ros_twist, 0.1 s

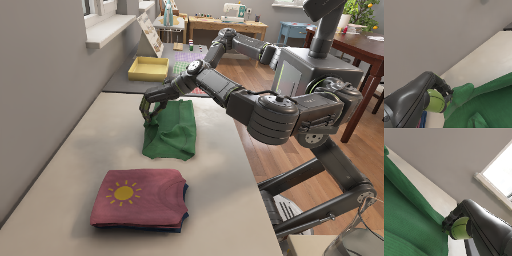R 565 -187 25, 42 0 -91, 91 0 42, 0, tips 15 39 125, 21 51 126, 2 47 125, -13 47 121, -28 49 110. L 594 119 99, 25 0 -97, -97 0 -25, 0, tips 17 -47 121, 21 -59 126, 3 -53 124, -13 -51 121, -28 -53 109. Base. Camera 514 835 495, -7 -85 -52, -100 4 7

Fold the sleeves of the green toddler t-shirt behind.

right_twist: {linear: {x: 0.000, y: 0.000, z: 0.000}, angular: {x: 0.00, y: 0.00, z: 0.00}}
right_gripper: {position: 0.000}
right_thumb: {thumb_x: 0.000, thumb_y: 0.000, thumb_z: 0.000}
right_index: {index_x: 0.000, index_y: 0.000, index_z: 0.000}
right_middle: {middle_x: 0.000, middle_y: 0.000, middle_z: 0.000}
right_ring: {ring_x: 0.000, ring_y: 0.000, ring_z: 0.000}
right_little: {little_x: 0.000, little_y: 0.000, little_z: 0.000}
left_twist: {linear: {x: -0.098, y: 0.001, z: -0.039}, angular: {x: 0.02, y: -0.18, z: -0.01}}
left_gripper: {position: 0.000}
left_thumb: {thumb_x: 0.000, thumb_y: 0.000, thumb_z: 0.000}
left_index: {index_x: 0.000, index_y: 0.000, index_z: 0.000}
left_middle: {middle_x: 0.000, middle_y: 0.000, middle_z: 0.000}
left_ring: {ring_x: 0.000, ring_y: 0.000, ring_z: 0.000}
left_little: {little_x: 0.000, little_y: 0.000, little_z: 0.000}
cmd_vel: {linear: {x: 0.000, y: 0.000}, angular: {z: 0.00}}
